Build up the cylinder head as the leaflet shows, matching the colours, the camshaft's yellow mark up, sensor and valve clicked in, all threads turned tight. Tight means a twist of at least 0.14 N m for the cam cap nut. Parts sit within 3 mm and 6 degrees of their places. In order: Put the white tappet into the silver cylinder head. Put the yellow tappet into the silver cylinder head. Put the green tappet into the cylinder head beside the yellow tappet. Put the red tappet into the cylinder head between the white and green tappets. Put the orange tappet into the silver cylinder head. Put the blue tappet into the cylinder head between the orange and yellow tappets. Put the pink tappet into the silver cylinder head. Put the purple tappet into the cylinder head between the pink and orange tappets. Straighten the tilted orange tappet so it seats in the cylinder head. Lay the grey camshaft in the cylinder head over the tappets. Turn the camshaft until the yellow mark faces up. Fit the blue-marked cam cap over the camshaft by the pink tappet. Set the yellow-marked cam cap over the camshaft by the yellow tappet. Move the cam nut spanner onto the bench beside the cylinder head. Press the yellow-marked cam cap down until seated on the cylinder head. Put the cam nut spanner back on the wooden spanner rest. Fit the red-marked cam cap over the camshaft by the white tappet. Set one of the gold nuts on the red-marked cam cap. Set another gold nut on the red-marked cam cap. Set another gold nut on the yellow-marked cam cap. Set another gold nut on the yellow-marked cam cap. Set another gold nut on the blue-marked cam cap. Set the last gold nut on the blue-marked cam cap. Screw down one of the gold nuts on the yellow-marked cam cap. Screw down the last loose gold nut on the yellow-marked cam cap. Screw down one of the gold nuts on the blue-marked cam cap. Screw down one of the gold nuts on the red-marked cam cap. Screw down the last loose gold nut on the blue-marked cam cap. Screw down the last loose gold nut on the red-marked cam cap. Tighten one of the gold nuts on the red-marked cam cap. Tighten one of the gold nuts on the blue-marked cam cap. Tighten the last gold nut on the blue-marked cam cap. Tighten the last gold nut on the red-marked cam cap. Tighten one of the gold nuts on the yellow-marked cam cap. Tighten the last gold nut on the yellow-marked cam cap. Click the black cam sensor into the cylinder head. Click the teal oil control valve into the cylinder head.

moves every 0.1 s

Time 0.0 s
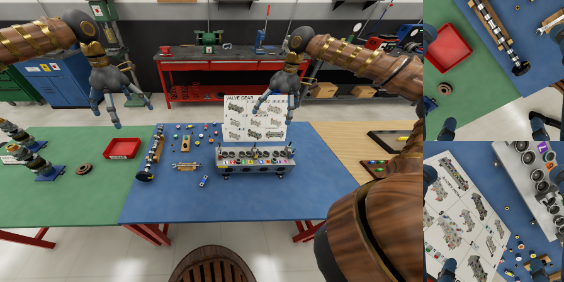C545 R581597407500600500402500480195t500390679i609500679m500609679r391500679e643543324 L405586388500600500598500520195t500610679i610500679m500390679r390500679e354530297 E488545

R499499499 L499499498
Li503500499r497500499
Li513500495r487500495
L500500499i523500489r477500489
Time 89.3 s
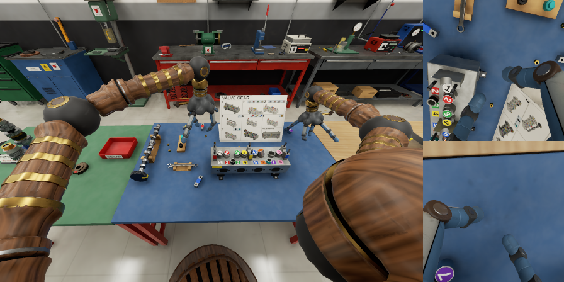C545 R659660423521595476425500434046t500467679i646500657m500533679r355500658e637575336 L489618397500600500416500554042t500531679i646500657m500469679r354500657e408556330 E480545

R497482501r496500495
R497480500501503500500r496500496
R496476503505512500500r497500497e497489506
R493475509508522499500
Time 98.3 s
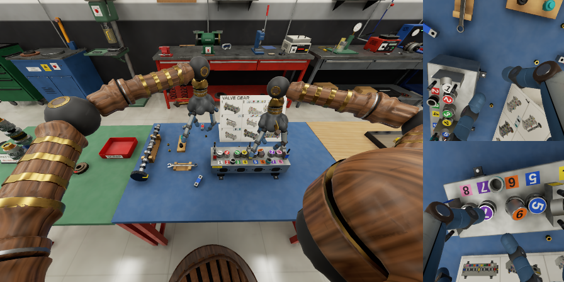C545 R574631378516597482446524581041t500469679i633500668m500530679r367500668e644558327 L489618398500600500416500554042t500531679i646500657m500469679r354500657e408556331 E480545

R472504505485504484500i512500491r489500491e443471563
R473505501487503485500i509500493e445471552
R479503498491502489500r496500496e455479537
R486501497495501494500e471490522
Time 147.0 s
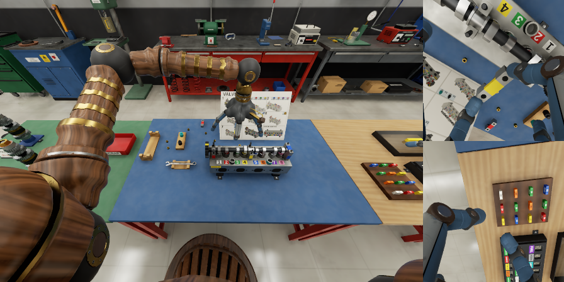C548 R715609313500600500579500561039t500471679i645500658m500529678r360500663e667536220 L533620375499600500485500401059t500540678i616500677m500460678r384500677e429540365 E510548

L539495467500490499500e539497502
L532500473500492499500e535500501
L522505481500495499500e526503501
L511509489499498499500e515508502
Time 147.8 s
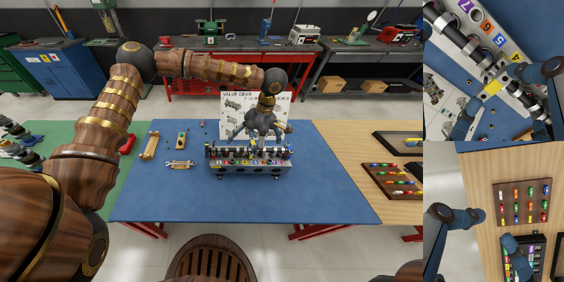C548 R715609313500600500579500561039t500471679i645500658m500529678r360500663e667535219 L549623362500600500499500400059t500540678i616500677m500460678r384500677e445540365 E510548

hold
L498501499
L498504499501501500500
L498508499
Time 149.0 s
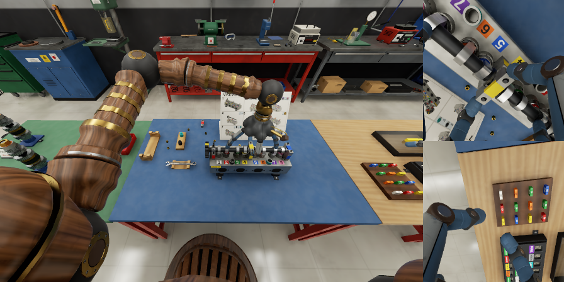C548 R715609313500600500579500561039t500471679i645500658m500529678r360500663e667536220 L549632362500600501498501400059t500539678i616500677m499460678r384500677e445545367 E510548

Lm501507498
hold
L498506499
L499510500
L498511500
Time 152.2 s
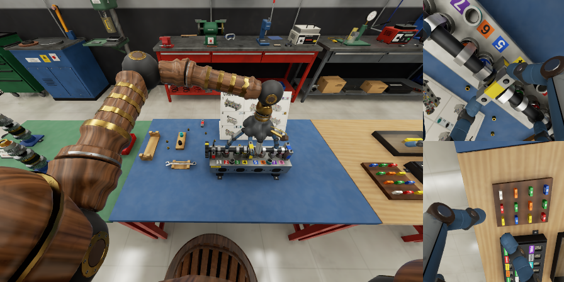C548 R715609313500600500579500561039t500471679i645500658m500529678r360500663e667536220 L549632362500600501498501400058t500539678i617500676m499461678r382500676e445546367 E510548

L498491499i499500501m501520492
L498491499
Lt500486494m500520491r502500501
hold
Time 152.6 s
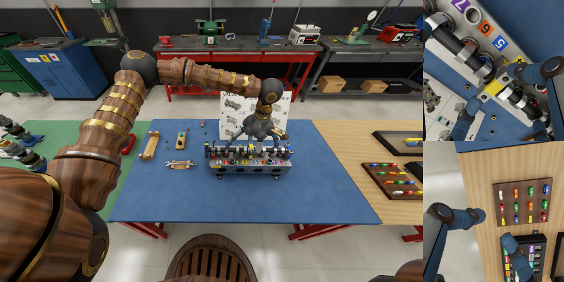C548 R715609313500600500579500561039t500471679i645500658m500529678r360500663e667535219 L549631362500600501498501400058t500539679i616500677m500461679r384500677e444545366 E510548

L499495499
hold
L500496499
hold
L501496499
hold
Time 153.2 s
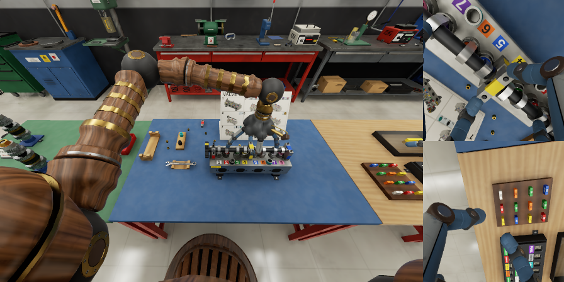C548 R715609313500600500579500561039t500471679i645500658m500529678r360500663e667535219 L549630362500600501498501400058t500539679i616500677m499461679r384500677e445545366 E510548

hold
hold
L499498499t500493497m500510496
L498499499t500501500m501500500
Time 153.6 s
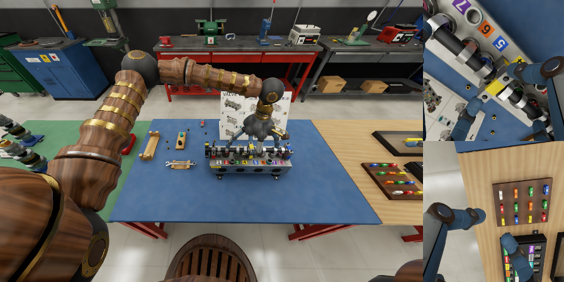C548 R715609313500600500579500561039t500471679i645500658m500529678r360500663e667535219 L549630362500600501498501400059t500540679i616500677m499461679r384500677e445545367 E510548

L498501499m500499500
L497502499t500501500m500498500
L497504499t500502500m500498500
L498505499t500503500m500498500
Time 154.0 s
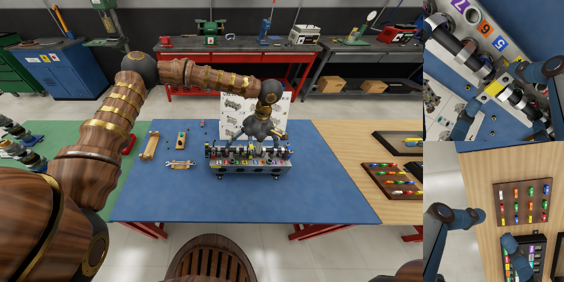C548 R715609313500600500579500561039t500471679i645500658m500529678r360500663e667536220 L549632362500600501498501400064t500542679i616500677m499458679r384500677e445546367 E510548

Lt500503500m500497500
hold
hold
hold
L499501500t500497500i530500480m501503500r470501481
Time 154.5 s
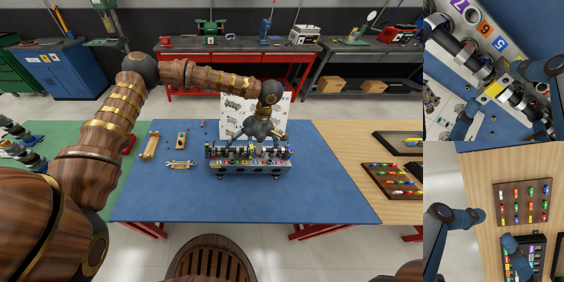C548 R715609313500600500579500561039t500471679i645500658m500529678r360500663e667536220 L549632362500600501498501400069t500545679i617500677m499456679r383499677e445546367 E510548

L499502500t500495500m501505500
Lt500495500m501505500
Lt500495500m500505500r492500493
Lt500494498i501500499m500509497r499500499
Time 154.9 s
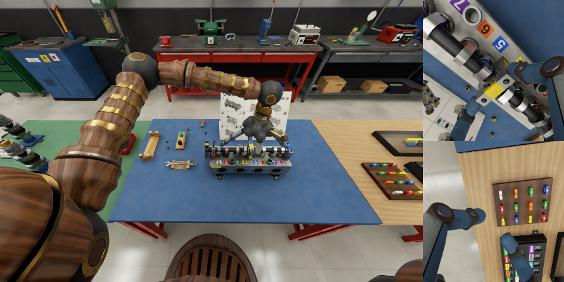C548 R715609313500600500579500561039t500471679i645500658m500529678r360500663e667536220 L549632362500600501498501400061t500540679i645500658m500460680r355500658e445547367 E510548

Lt500481491i496500504m500528487r505500504
Lt500470484i493500506m500543475r508500506
Lt500470484i492500506m500543474r508500506
L498497499t500469483i492500506m500544473r508500506
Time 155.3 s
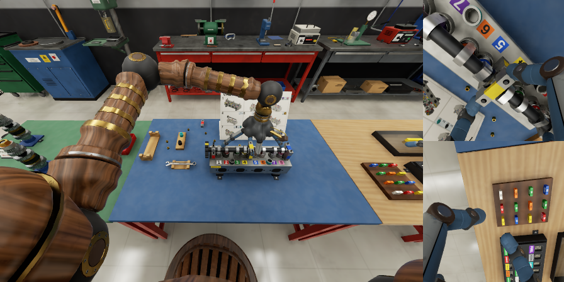C548 R715609313500600500579500561039t500471679i645500658m500529678r360500663e667535220 L549633362500600501498501400057t500538678i638500664m500462678r363500664e445547367 E510548

L498496499i492500506r508500505
L499495499t500469483i492500505m500545473r508500505e504496499
L499493499i492500505r508500505
L498492499i492500505r508500505
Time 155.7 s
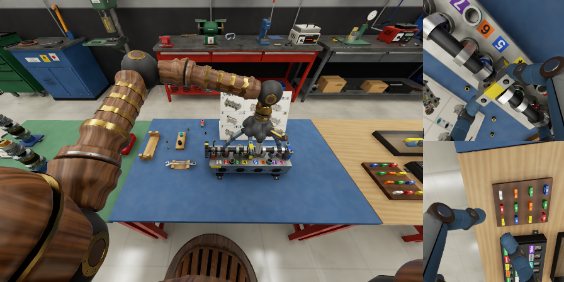C548 R715609313500600500579500561039t500471679i645500658m500529678r360500663e667535219 L549632362500600501498501400057t500538678i629500670m500462679r372500670e445546366 E510548

L498491499i492500505r508500504
L499490499t500469484i491500505m500544473r508500504
L499490499t500470484i492500504r507500504
hold
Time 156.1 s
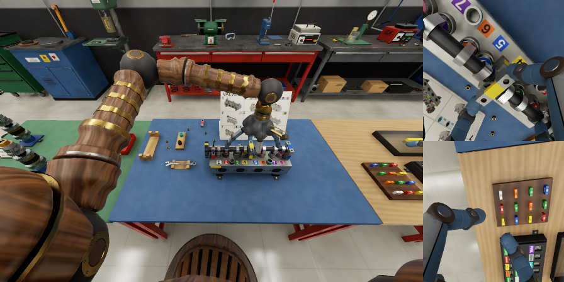C548 R715609313500600500579500561039t500471679i645500658m500529678r360500663e667535219 L549631362501600501498501400057t500538678i624500673m500462679r381500675e444545366 E510548

Lm500543475r504500502
hold
Lt500471485i493500503
Lm501542475
L498495499t500473486i493500503m501541476
L498496499t500473487m501540477
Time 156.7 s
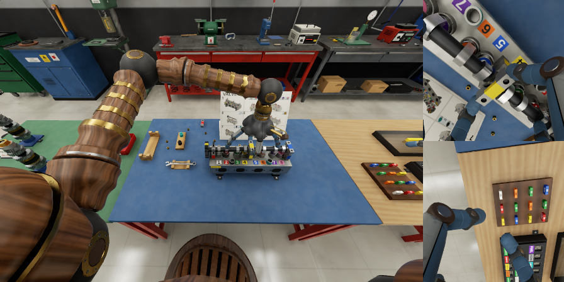C548 R715609313500600500579500561039t500471679i645500658m500529678r360500663e667535219 L549631362501600501498501400057t500538678i622500674m500462679r383500676e444545366 E510548

L499496498500500502500t500474487m501539477
L500496498500500503500
L501496499500500503500m500538478
L502495499501500504500t500474488m500538479
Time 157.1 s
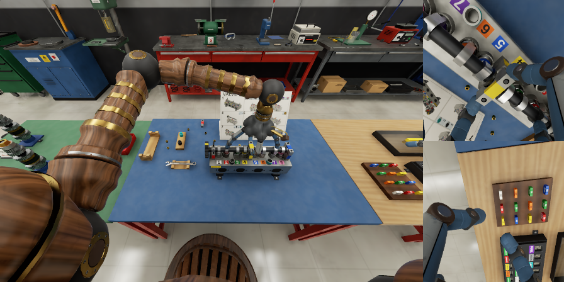C548 R715609313500600500579500561039t500471679i645500658m500529678r360500663e667535219 L549632362499600500498500400057t500539678i621500674m499462679r383500676e446545366 E510548

L502494498501500505500t500475488m501537479
L503494498500500505500
L502495499m502536480
Lt500476489m502535481
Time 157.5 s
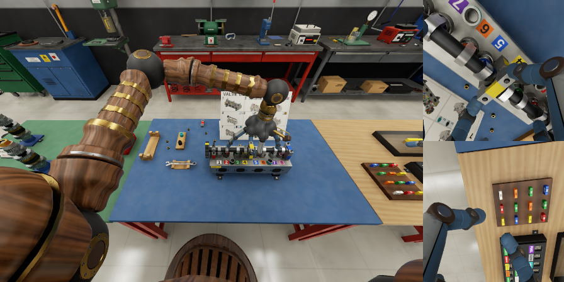C548 R715609313500600500579500561039t500471679i645500658m500529678r360500663e667535219 L550631362496600501497501400057t500539679i620500674m498462679r384500676e449545366 E510548

Lt500477489
Lm503534482
Lt500482492i497500502m502526487
L500498499t500494498i499500501m501509497
L499499499501499502500t500501500i500500499m500499500
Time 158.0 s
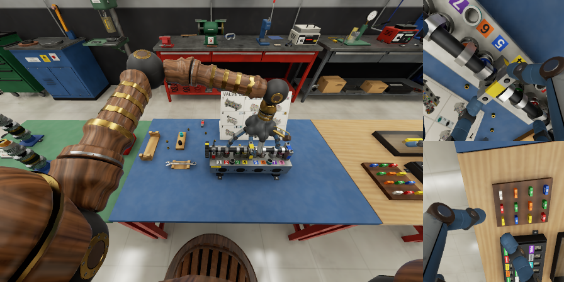C548 R715609313500600500579500561039t500471679i645500658m500529678r360500663e667535219 L550631362496600501497501400059t500540679i620500675m498461680r384500677e449545366 E510548

L497500499500499499500t500501500i500500499m500499500
L496500499500500495500t500502500m500499500
L496501499500502496500i501500500m500499499
L497501499500505499500t500505499i505500498m501494499r495500497e501500500
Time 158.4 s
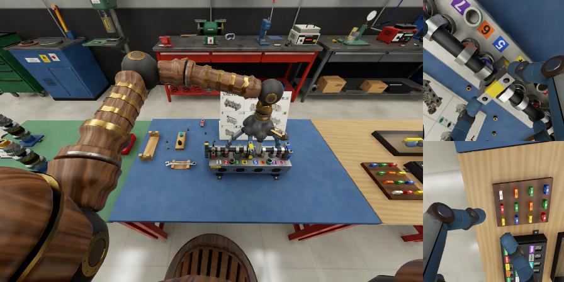C548 R715609313500600500579500561039t500471679i645500658m500529678r360500663e667535220 L549631362501600501495501400064t500542679i621500674m498459679r384500676e445546367 E510548

L498501499500514500500t500506499i514500492m501492499r483500491
L499501499500523500500t500504500i517500490m501495500r479500488
L498503499500530501500i517500489m501498500r484500490e504507501
L498503499500532501500i513500491r487500491
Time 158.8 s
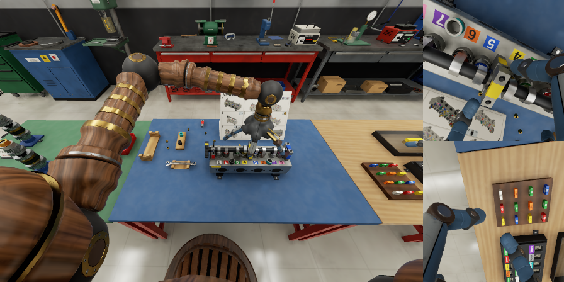C548 R715609313500600500579500561039t500471679i645500658m500529678r360500663e667535220 L549633362500600501459501409074t500547679i639500663m499453679r364500665e445547367 E510548

L499502499500526500500i508500494r490500492
L499502499500518500500i504500496
L499501499500509500500r498500498
Li501500499r495500496
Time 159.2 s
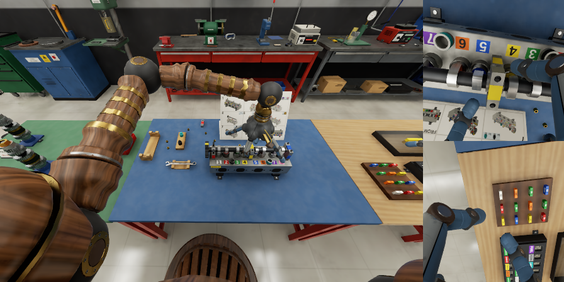C548 R715609313500600500579500561039t500471679i645500658m500529678r360500663e667535220 L549633362500600500439501420074t500547679i645500658m500453679r359500662e445550367 E510548

Lr495500496
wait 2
Lr499500499
L498499499
L497499499
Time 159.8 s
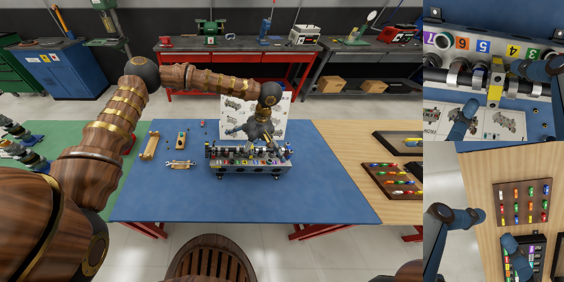C548 R715609313500600500579500561039t500471679i645500658m500529678r360500663e667535220 L549633362500600501440501420074t500547679i646500658m500453679r355500659e445550367 E510548

hold
hold
hold
Lt500494500m500506500
Lt500488500m500511500
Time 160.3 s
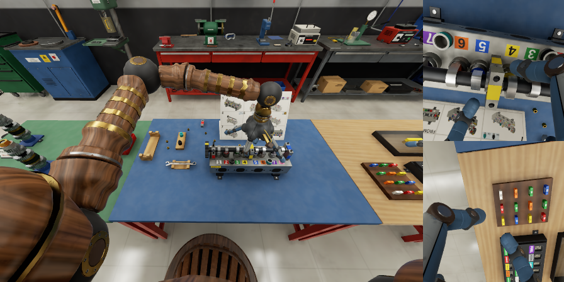C548 R715609313500600500579500561039t500471679i645500658m500529678r360500663e667535220 L549633362500600501440501420068t500544679i646500658m500455679r355500659e444550367 E510548

Lt500488500m500512500
Lt500496498m500506498r499500499
Lt500485494i495500504m500521491r502500501
Lt500499500i500499500m500501500r498500498
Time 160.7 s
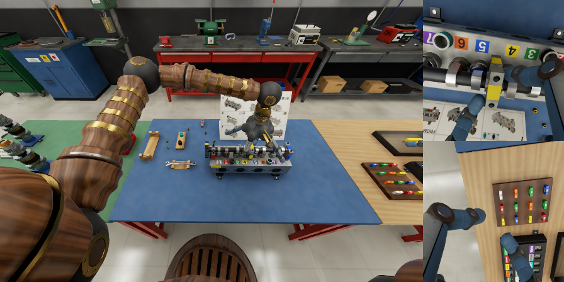C548 R715609313500600500579500561039t500471679i645500658m500529678r360500663e667535220 L549633362500600501440501420039t500530676i644500659m500471675r358500662e444550367 E510548

Lt500489496i497500502m500514494r499500499
Lt500481490i493500506m499526485r501500500
Lt500477487m499532480r506500505
Lt500484491i492500506m496521488r507500506
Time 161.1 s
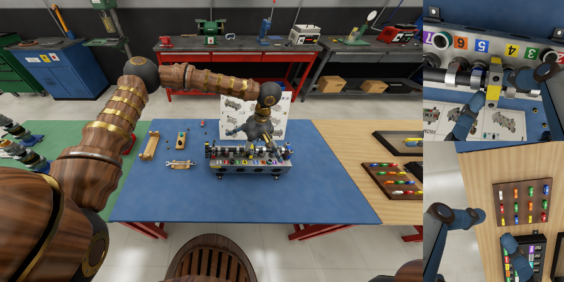C548 R715609313500600500579500561039t500471679i645500658m500529678r360500663e667535219 L548634362500600501439501420029t500525675i638500664m504477673r364500666e444550367 E510548

Lt500488494i492500506m494517492r506500504
Lt500492497i492500505m493511496r505500503
Lt500495498i492500505m493508497r505500503
Lt500497499i492500505m493503499r507500504
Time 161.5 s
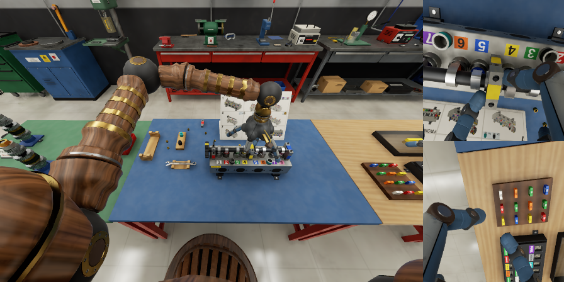C548 R715609313500600500579500561039t500471679i645500658m500529678r360500663e667535220 L549633362500600501439501421030t500526676i628500671m503476674r371500670e444550367 E510548

Lt501499500i492500505m493499501r508500504
L500500499500498500500t501501501i492500504m493497502r507500504
L500500499500495500500t501502501i496500502m494496502r505500502
L499500499500492500500t501502501i500500499m495495502r501500500e503498500
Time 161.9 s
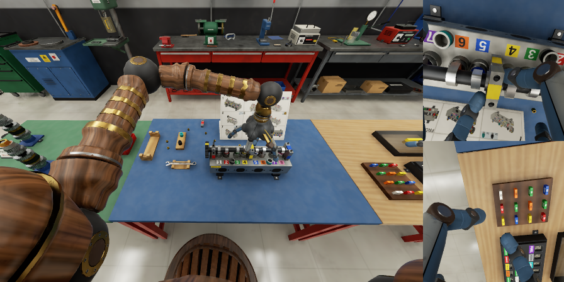C548 R715609313500600500579500561039t500471679i645500658m500529678r360500663e667536220 L549633362500600501442501418036t500528677i620500675m502473676r379500675e445550367 E510548

L499499499500491500500t501502501i506500496m496496502r496500497
L500499499500490500500t500502500i509500495m496497501r491500495
L500499499500490499500t500502500i511500494m496497501r489500494
L500498498500490499500i510500494m497499501r490500494
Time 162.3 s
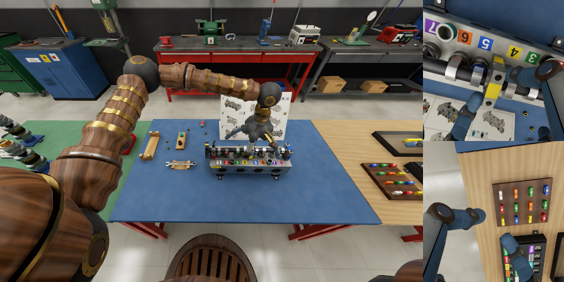C548 R715610313500600500579500561039t500471679i645500658m500529678r360500663e667536219 L548634363500600501453501412042t500531678i630500669m505469677r370500669e445549367 E510548

L501498498500490500500i508500494r492500494
L501498498500492500500t500499500i505500497m494503500r495500497
L502498497500494499500i501500499m493502500r499500499
Lt500499500m492501500
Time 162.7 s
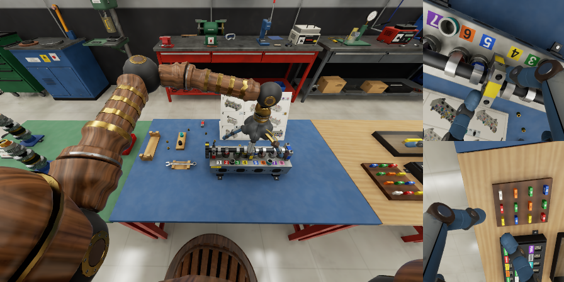C548 R715610313500600500579500561039t500471679i645500658m500529678r360500663e667536219 L548634363500600501461501408042t500531678i636500666m509469678r364500666e445549367 E510548

Li499500500m491500500r501500500
Lt500501500i502500499r498500499
Li503500498m491500500r497500498
L502499497500503499500i503500498m496499500r497500498
L502499497500511499500t500505501i505500496m496495501r495500496e503502500
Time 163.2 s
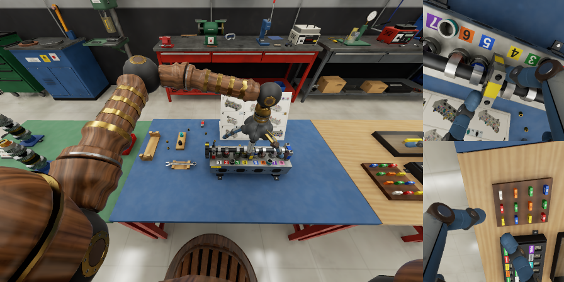C548 R715610313500600500579500561039t500471679i645500658m500529678r360500663e667536219 L548634362500600501455501411044t500532678i638500664m507468678r362500664e445549367 E510548

L502499498500515500500t500510501i507500494m496490501r493500494
L501499498500514500500t500510501i507500494m494490501r493500494
L499496499500510500500t500507500
L497493500t500503500
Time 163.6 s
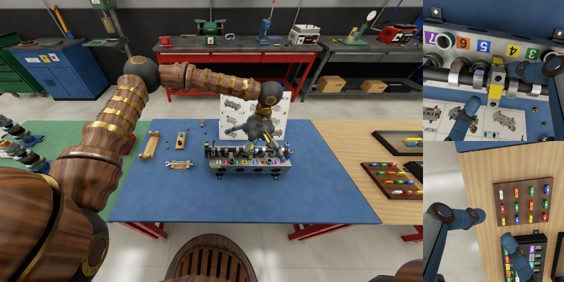C548 R715610313500600500579500561039t500471679i645500658m500529678r360500663e667536220 L549632362500600501439501420065t500543679i645500658m501458679r355500658e445549367 E510548

L498489500e502494499
L499485499e503490498
L499485499500492500500
L499488500500478500500t500499500
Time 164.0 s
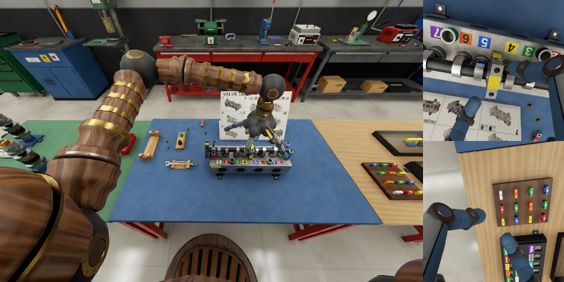C548 R715609313500600500579500561039t500471679i645500658m500529678r360500663e667535220 L549627362500600501447501415066t500543679i646500658m500458679r355500658e444545367 E510548

L500493501500467499500e503493499
L500496502500461499500e502493499
L499499502500458499500e504492498
L498501502499458499500
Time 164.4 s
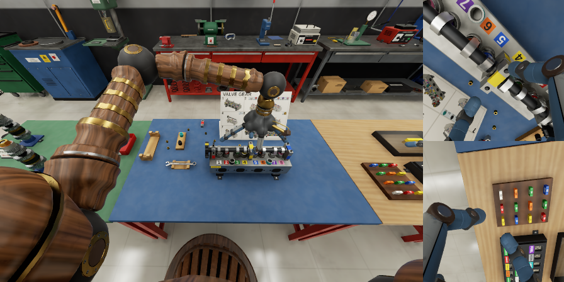C548 R715609313500600500579500561039t500471679i645500658m500529678r360500663e667535220 L549626363500600501505501400065t500542679i646500658m500458679r355500658e445541366 E510548

L499503501499460499500
L499506501500464500500e504499500
L499510500500475500500e506499500
L499513500500489500500
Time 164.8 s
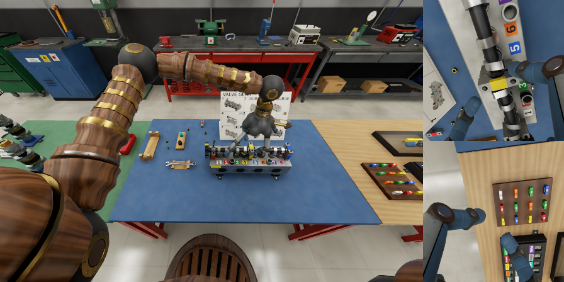C548 R715610313500600500579500561039t500471679i645500658m500529678r360500663e667536220 L549630364500600501549501413065t500542679i646500658m500458679r355500658e446541366 E510548

L499514499
L498512499
L497507499
L495503499
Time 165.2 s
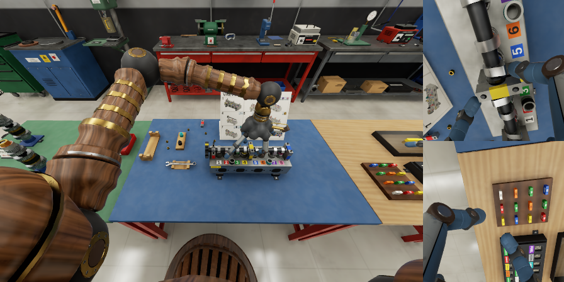C548 R715610313500600500579500561039t500471679i645500658m500529678r360500663e667536219 L549634364500600501549501413065t500542679i646500658m500458679r355500658e446544366 E510548

L494500499
L494499499
L495499499
L495499499
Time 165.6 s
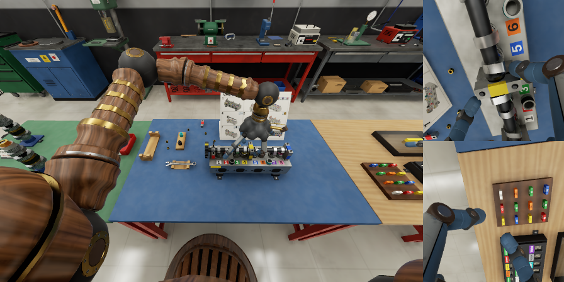C548 R715610313500600500579500561039t500471679i645500658m500529678r360500663e667536220 L547634364500600501549500413066t500544679i646500658m500458679r355500658e444544366 E510548

L494499499t500499499
L494499499
L494500499
Lt500496499
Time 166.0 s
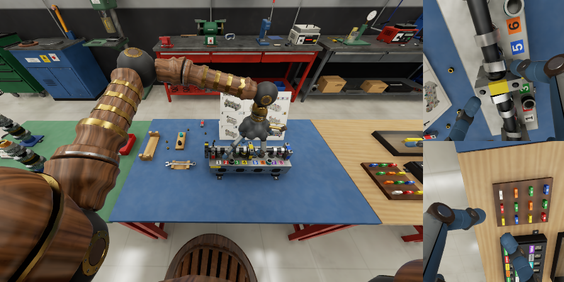C548 R715610313500600500579500561039t500471679i645500658m500529678r360500663e666536219 L546634364501600501550500413068t500546680i646500658m500458679r355500658e442544366 E510548

hold
Lt500495498
Lt500494498
L495499498
L494499499t500493498
L493499499
L492499499t500492498
L491498500t500491498
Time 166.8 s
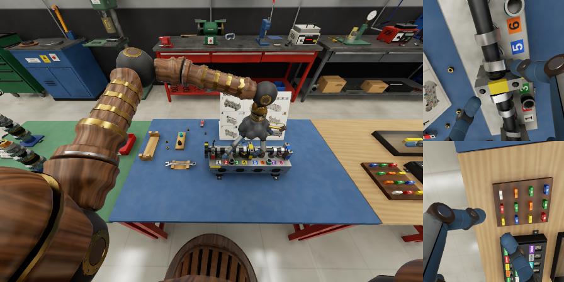C548 R715610313500600500579500561039t500471679i645500658m500529678r360500663e666535219 L546634364501600501550500414069t500546680i646500658m500458679r355500658e442544366 E510548

hold
L491499499t500489497
Lt500488496
Lt500487496
L491499499500503501500t500486496
